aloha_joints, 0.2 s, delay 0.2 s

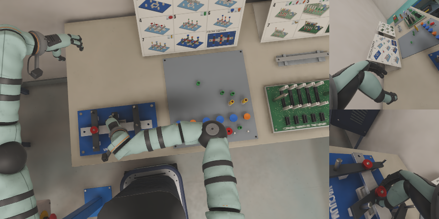R joints 72 25 -79 104 60 -90 105, 433 56 59, -1 0 -100, 93 36 -1, 22, tips 12 22 104, 21 57 105, 6 57 105. L joints 91 31 -43 36 118 -95 -12, 662 123 296, 0 0 -100, -49 87 0, 50, tips 13 -8 105, 20 -71 106, 5 -71 106. Torso joints 299. Base. Camera 308 -125 1042, 17 -2 -99, -15 -99 0
[1.589, 0.546, -0.748, 0.624, 2.063, -1.654, -0.205, 0.62, 0.013, -0.008, 0.105, 0.020, -0.071, 0.106, 0.005, -0.071, 0.106, 1.254, 0.437, -1.376, 1.818, 1.050, -1.575, 1.833, 0.28, 0.012, 0.022, 0.104, 0.021, 0.057, 0.105, 0.006, 0.057, 0.105, 0.299, 0.000, 0.000, 0.000]

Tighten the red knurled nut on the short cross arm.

[1.589, 0.545, -0.748, 0.621, 2.063, -1.653, -0.207, 0.62, 0.013, -0.008, 0.105, 0.020, -0.071, 0.105, 0.005, -0.071, 0.106, 1.247, 0.246, -1.336, 1.683, 1.297, -2.167, 2.583, 0.09, 0.014, 0.036, 0.101, 0.019, 0.049, 0.103, 0.005, 0.051, 0.102, 0.299, 0.000, 0.000, 0.000]
